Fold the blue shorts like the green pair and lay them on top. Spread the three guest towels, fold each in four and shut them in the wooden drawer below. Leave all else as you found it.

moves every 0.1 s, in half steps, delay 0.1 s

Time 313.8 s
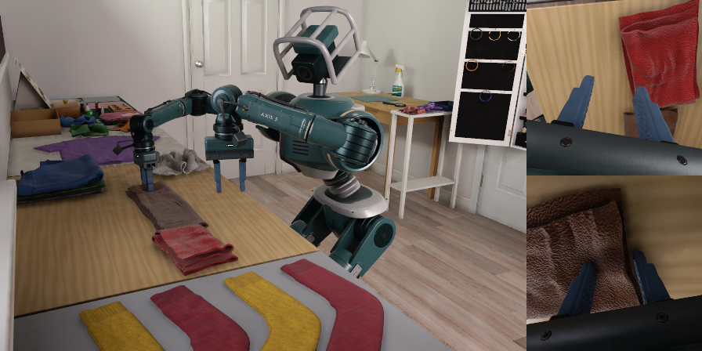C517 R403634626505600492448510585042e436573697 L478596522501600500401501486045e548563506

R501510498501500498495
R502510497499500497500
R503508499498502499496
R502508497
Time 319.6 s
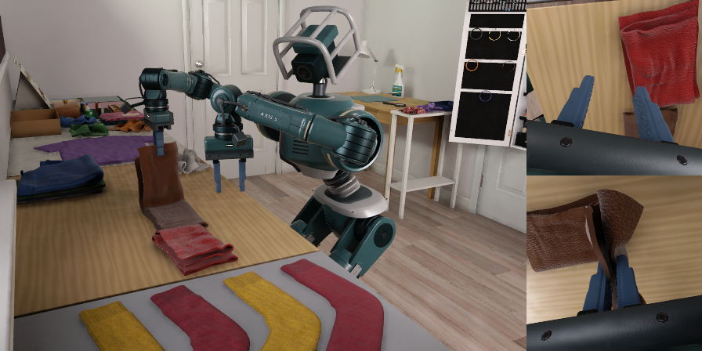C517 R424593588500600501451499587007e443552659 L478596522501600500401501486045e548563506

R515518469503500502500
R516520468503500502500
R515522469503502502500
R517524471503502502500
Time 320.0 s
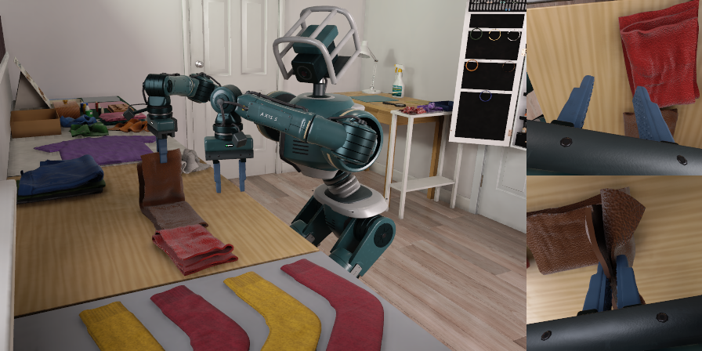C517 R427597581499600504451496587007e445553652 L478596522501600500401501486045e548563506

R515524469503500502500
R515526469503500502500
R515528469503500502500
R516528472503500502500e516508468
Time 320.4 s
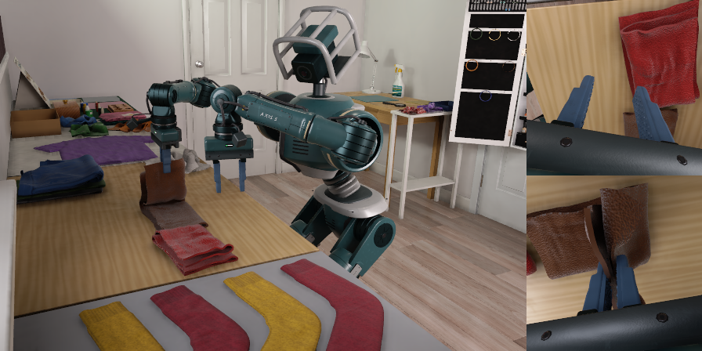C517 R431603575497600507452493588007e448556644 L478596521501600500401501486045e548563506

R515526474503502502500
R513524473
R513526473502500501500
R514526476502500501500
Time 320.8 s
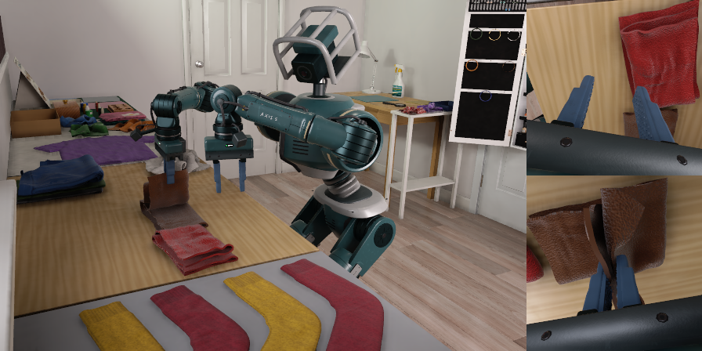C517 R434608568496600509453491588007e451559638 L478596522501600500401501486045e548563506

R514526476502502501500
R513528477502502501500
R513530477503500502500
R513530477
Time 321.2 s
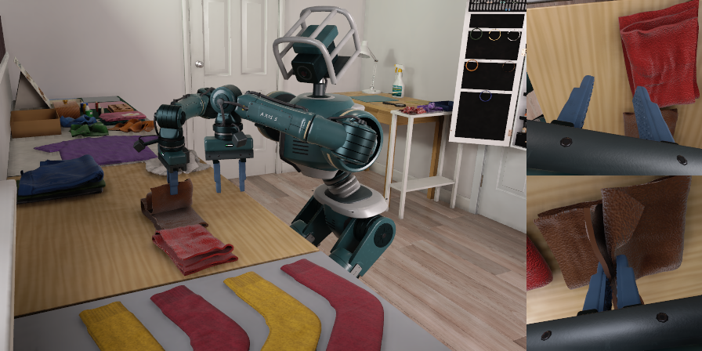C517 R437614563496599510454489588007e455563631 L478596522501600500401501486045e548563506

R513530477
R510530478
R510532478502502501500
R512534479
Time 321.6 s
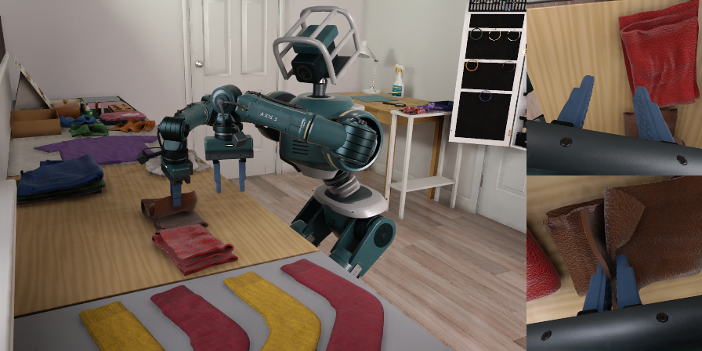C517 R440621558495599511454488588007e459568626 L478596522501600500401501486045e548563506

R512534479503500502500
R509532482
R507518490
R502506497
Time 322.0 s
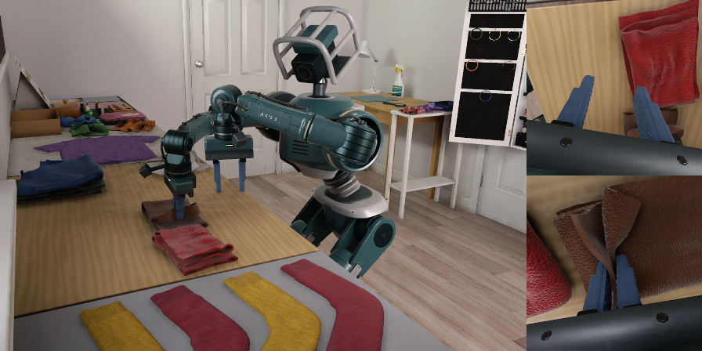C517 R442629554494599513454486588007e466574619 L478596521501600500401501486045e548563506

hold
hold
R500498500
R501498498498500499504
R501498498
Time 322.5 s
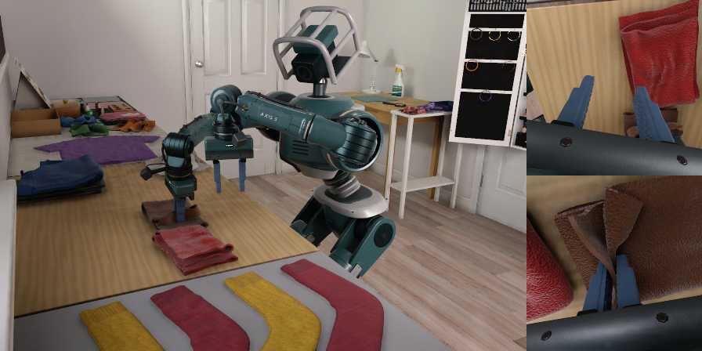C517 R442629553494599513454486588007e466574619 L478596522501600500401501486045e548563506

R501496498497502501509
R499496497
R501496496500500500506
R503496495
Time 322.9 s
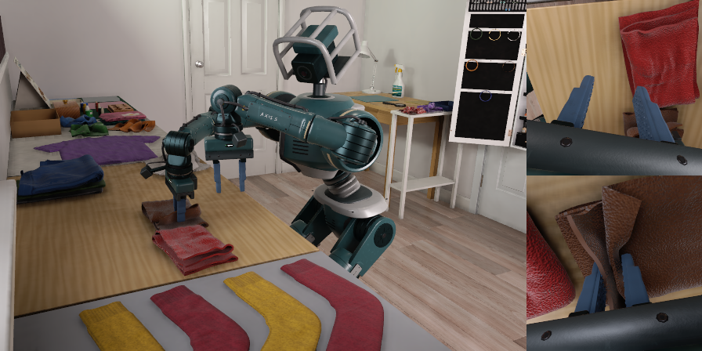C517 R442628553494599511455487588018e465574619 L478596522501600500401501486045e548563506

R502496497498500499505
R503496495e499510502
R504496493497500501500e496520502
R506498487491500496500e487514508
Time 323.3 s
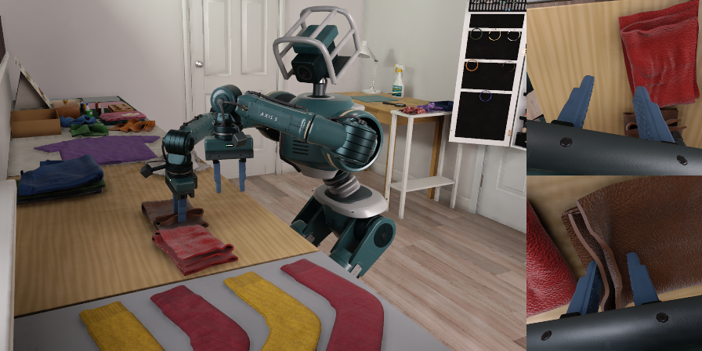C517 R443627552494599511455488588029e467575618 L478596522501600500401501486045e548563506

R508496481484500492500e479510517
R511494476481500490500e479504517
R513494473479500488500
R512492474482500491500
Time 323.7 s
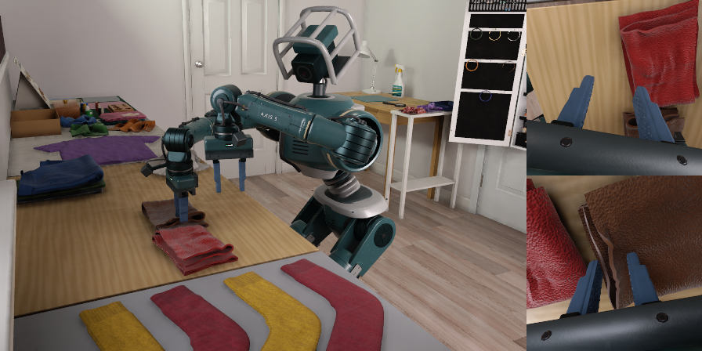C517 R445626548500600500454499589029e463577621 L478596522501600500401501486045e548563506

R513488477486500493500
R510478481491500496500
R508470484495500497500
R507466490
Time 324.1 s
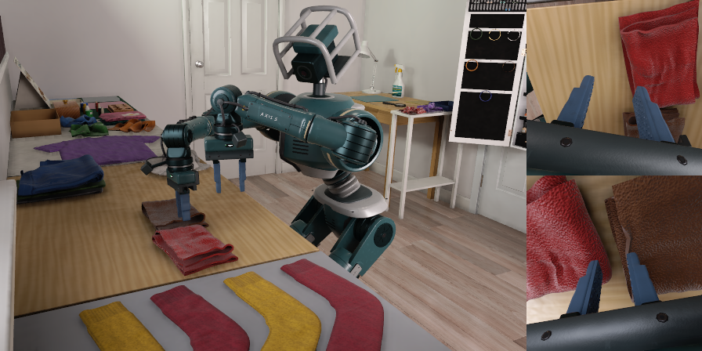C517 R448623543505599489455512588029e462576622 L478597522501600500401501486045e548563506

R502462497
R497460505502500501500
R491460513503500502500
R490458522503500502500
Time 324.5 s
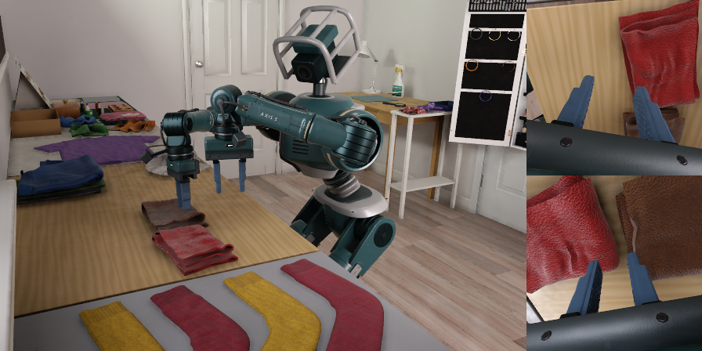C517 R448615542506599489455512588029e465572620 L478596521501600500401501486045e548563506

R486454529503500502500
R481452536505500503500
R480454537506500502500
R488472526
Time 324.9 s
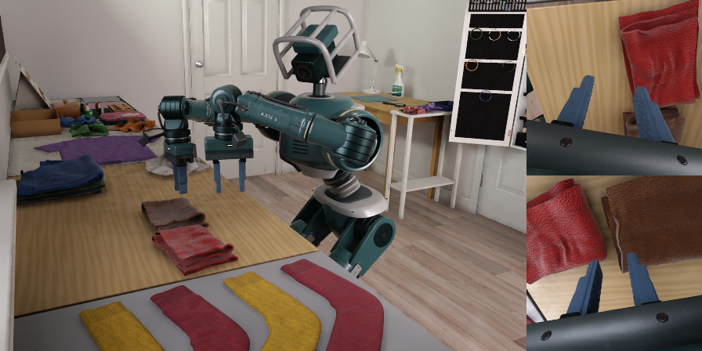C517 R445605548504600492454509589029e461567624 L478596522501600500401501486045e548563506

R497490508
R500500500
hold
hold
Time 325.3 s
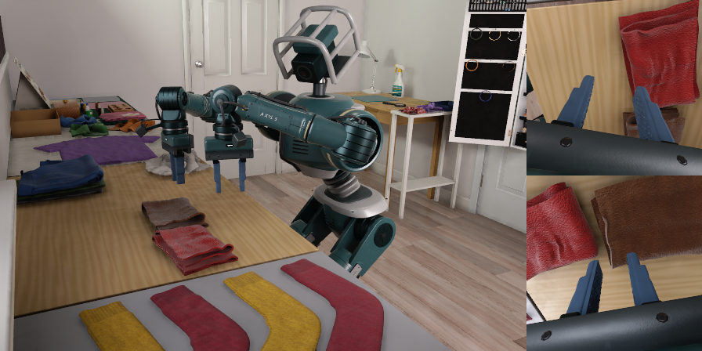C517 R444602551504600494454507589029e460565626 L478596521501600500401501486045e548563506

hold
B500499500
B500496500
B499491500
B499485500
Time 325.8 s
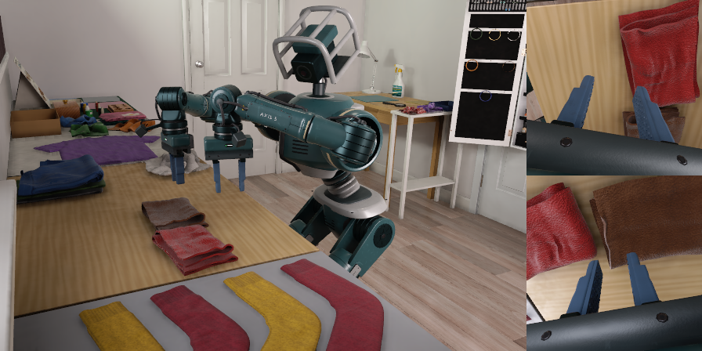C517 R443602552504600494454507589029e459565626 L477597522501600500401501486045e548563507

B499481500
B499477501
B498473501
B498470501
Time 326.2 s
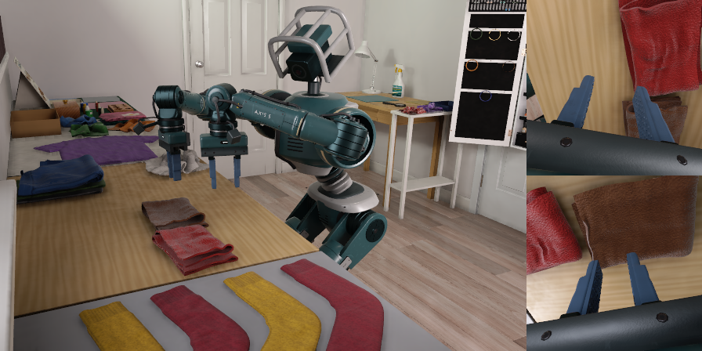C517 R440602560504600494454507589029e456565633 L474597530501600500401501485045e545563514

B498468500
B498465500
B498464501
B498464501
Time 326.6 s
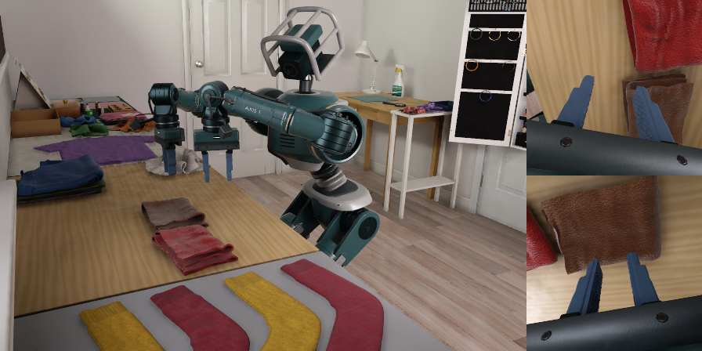C517 R434602573504600494454507589029e450565646 L468596544501600500401501485045e539563527

B498464501
B498464501
B498466501
B498468500
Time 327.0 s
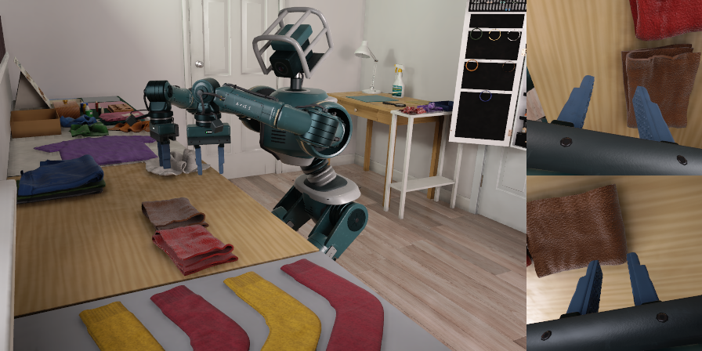C517 R427602588504600494454507588029e443565660 L462596558501600500401501485045e533563542

B498471500
B498474501
B499477501
B499482500
